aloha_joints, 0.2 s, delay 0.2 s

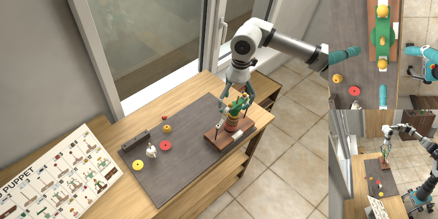R joints 123 67 -107 86 -80 101 54, 520 -411 261, 0 0 -100, -82 58 0, 87, tips 0 -51 200, 43 25 200, -43 25 199. Torso joints 313. Base. Camera 232 157 950, 51 -40 -76, -68 -73 -7
[2.155, 1.177, -1.867, 1.508, -1.396, 1.768, 0.935, 0.50, 0.000, -0.051, 0.200, 0.043, 0.025, 0.200, -0.043, 0.025, 0.199, 0.313, 0.000, 0.000, 0.000]

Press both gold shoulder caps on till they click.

[2.181, 1.157, -1.847, 1.465, -1.388, 1.818, 0.882, 0.51, 0.000, -0.052, 0.200, 0.044, 0.025, 0.200, -0.044, 0.025, 0.199, 0.313, 0.000, 0.000, 0.000]
